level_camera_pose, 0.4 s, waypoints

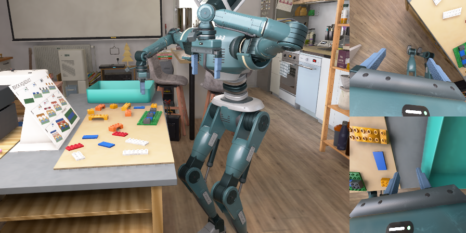R -199 401 1867, -1 100 0, -21 0 98, 44. L 110 185 1160, -1 100 0, -60 -1 80, 110. Base. Camera 487, 0 29 96, 100 2 0
R450600717499600500479500598044 L527546540499600500440499580110 B500500500

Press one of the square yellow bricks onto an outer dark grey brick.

L528546540500600500440500580110 B496493504
